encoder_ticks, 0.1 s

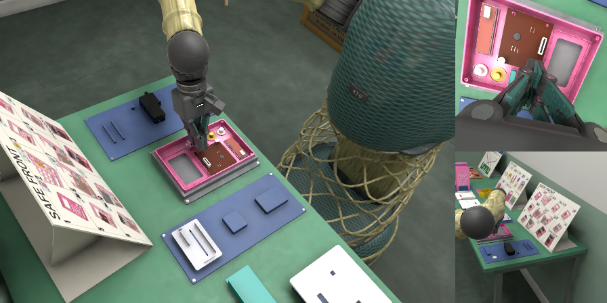R joints 118 47 67 118 -69 -69 -24, 641 -115 48, 1 21 -98, 100 -3 0, 0. Torso joints 443. Camera 1017 394 799, -43 -46 -78, -79 60 8
3389,2583,2807,3388,1258,1268,1772,0,443

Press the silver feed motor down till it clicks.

3379,2582,2798,3388,1250,1278,1770,0,442
